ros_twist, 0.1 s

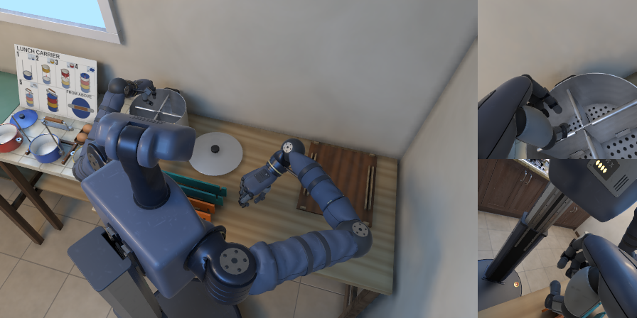R 328 -49 300, -25 6 -97, -94 22 26, 10, tips 17 29 107, 17 65 108, 6 43 74, -10 40 66, -21 39 59. L 424 606 235, 20 -3 -98, -86 -49 -16, 7, tips 15 -31 124, 15 -63 125, 6 -43 74, -10 -40 66, -21 -39 60. Base. Camera -120 -427 1325, 43 41 -80, 71 -71 1

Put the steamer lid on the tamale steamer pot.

right_twist: {linear: {x: 0.000, y: 0.000, z: 0.000}, angular: {x: 0.00, y: 0.00, z: 0.00}}
right_gripper: {position: 0.011}
right_thumb: {thumb_x: 0.000, thumb_y: 0.000, thumb_z: 0.000}
right_index: {index_x: 0.000, index_y: 0.000, index_z: 0.000}
right_middle: {middle_x: 0.000, middle_y: 0.000, middle_z: 0.000}
right_ring: {ring_x: 0.000, ring_y: 0.000, ring_z: 0.000}
right_little: {little_x: 0.000, little_y: 0.000, little_z: 0.000}
left_twist: {linear: {x: 0.041, y: -0.098, z: 0.050}, angular: {x: 0.02, y: 0.08, z: -0.18}}
left_gripper: {position: 0.015}
left_thumb: {thumb_x: -0.001, thumb_y: 0.085, thumb_z: 0.010}
left_index: {index_x: 0.002, index_y: -0.072, index_z: 0.001}
left_middle: {middle_x: 0.000, middle_y: 0.000, middle_z: 0.000}
left_ring: {ring_x: 0.000, ring_y: 0.000, ring_z: 0.000}
left_little: {little_x: 0.000, little_y: 0.000, little_z: 0.000}
cmd_vel: {linear: {x: 0.000, y: 0.000}, angular: {z: 0.00}}
